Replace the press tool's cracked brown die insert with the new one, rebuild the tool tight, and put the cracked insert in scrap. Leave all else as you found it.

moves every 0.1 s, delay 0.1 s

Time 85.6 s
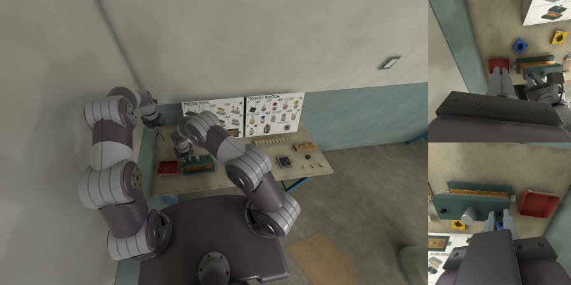C555 R457694348500600500402500479019e489583315 L423659372500600500598500481004e434566312

R501498499500550500500
R501498499500551500500
R501498499500551500500
R501498499500550500500
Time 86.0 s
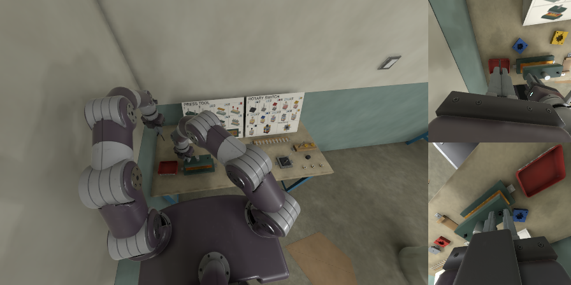C555 R457693348500600500414500551019e489583314 L423659372500600500598500481004e434567312

R501499499501550500500
R501499499501551500500
R501499499500547500540
R501499500500530500540
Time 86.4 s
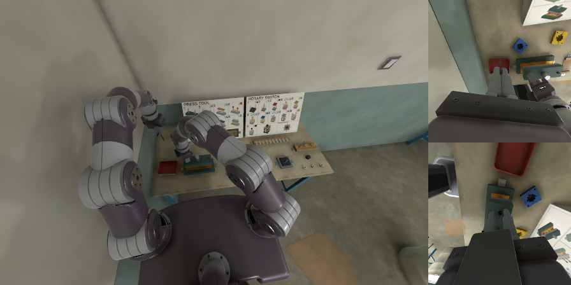C555 R457693348500600501471499596019e489583314 L423659372500600500598500481004e434567312

R501499500500511500540
R501499499500502500540
R501499499500500501540
R502499499500499501540
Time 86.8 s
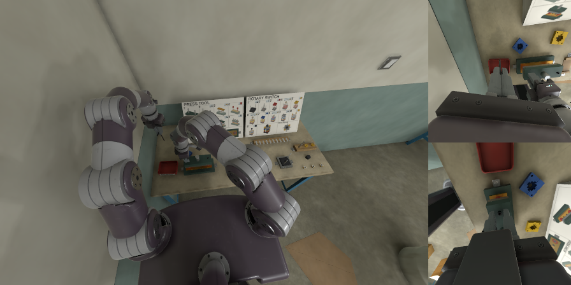C555 R457693348500600501488499599054e489583314 L423659372500600500598500481004e434566312

R502499499500499500521
hold
R503499499
R515500501
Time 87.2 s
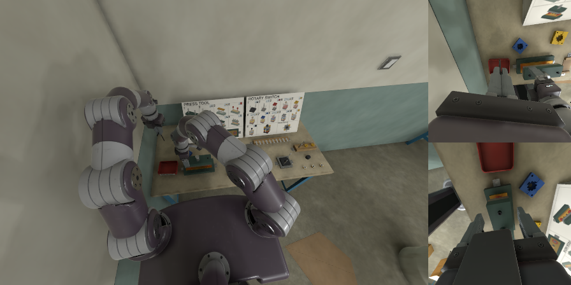C555 R457693348500600501488499599075e490583314 L423659372500600500598500481004e434567312

R528502503
R535506504
R535510503
R523516502
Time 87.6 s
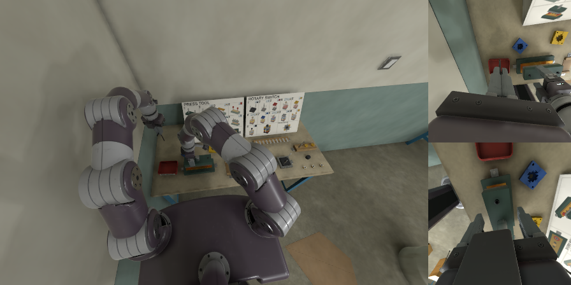C555 R468695350500600501487499599075e496581318 L423659372500600500598500481004e434567312

R510520501
R503514500
hold
hold
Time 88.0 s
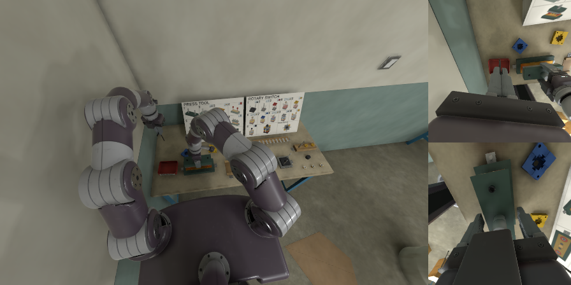C556 R472702350500600501487500599075e496585319 L423659372500600500598500481004e434566312

hold
R501499499500501500460
R501500499500501500460
R501500499500500500460
